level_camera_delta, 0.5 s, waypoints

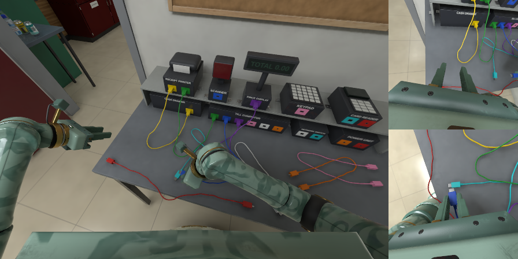R -30 533 199, -40 90 18, 39 -1 92, 18. L -324 432 311, 37 72 58, 84 0 -54, 34. Base. Head 0 53. Camera 628, 0 80 60, 100 0 0

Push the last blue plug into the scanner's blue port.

R477466555502552503482 L500500500 B500500500
